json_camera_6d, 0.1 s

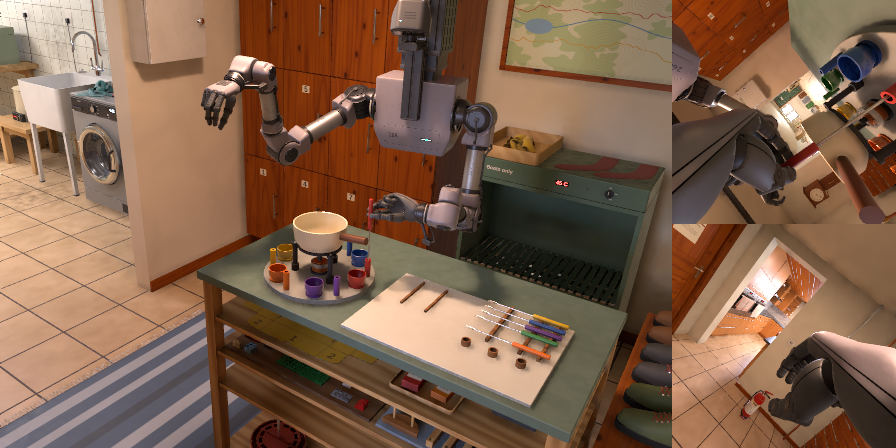R -343 -292 1683, -24 97 -1, -29 -8 -95, 30, tips 15 25 125, 22 69 125, 5 70 125, -11 40 66, -27 38 59. L 111 -30 1784, -96 9 -27, 29 39 -87, 7, tips 15 -35 124, 21 -57 126, 5 -57 125, -12 -42 56, -28 -40 51. Base. Camera 931, 3 -91 -41
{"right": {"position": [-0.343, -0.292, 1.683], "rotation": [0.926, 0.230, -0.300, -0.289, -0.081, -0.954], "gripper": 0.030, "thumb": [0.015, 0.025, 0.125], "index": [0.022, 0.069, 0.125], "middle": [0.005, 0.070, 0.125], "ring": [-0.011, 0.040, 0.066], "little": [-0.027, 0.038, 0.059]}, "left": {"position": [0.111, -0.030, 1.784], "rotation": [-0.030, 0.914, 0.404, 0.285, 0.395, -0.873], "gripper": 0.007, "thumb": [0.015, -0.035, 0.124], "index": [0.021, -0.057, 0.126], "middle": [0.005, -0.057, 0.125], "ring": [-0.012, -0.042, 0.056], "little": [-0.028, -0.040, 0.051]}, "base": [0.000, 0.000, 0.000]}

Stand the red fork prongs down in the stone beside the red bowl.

{"right": {"position": [-0.343, -0.292, 1.683], "rotation": [0.926, 0.230, -0.300, -0.289, -0.081, -0.954], "gripper": 0.030, "thumb": [0.015, 0.025, 0.125], "index": [0.022, 0.069, 0.125], "middle": [0.005, 0.070, 0.125], "ring": [-0.012, 0.041, 0.066], "little": [-0.027, 0.038, 0.059]}, "left": {"position": [0.113, -0.014, 1.786], "rotation": [-0.039, 0.908, 0.417, 0.284, 0.410, -0.867], "gripper": 0.000, "thumb": [0.017, -0.052, 0.118], "index": [0.020, -0.046, 0.122], "middle": [0.005, -0.050, 0.122], "ring": [-0.011, -0.041, 0.056], "little": [-0.027, -0.040, 0.051]}, "base": [0.000, 0.000, 0.000]}
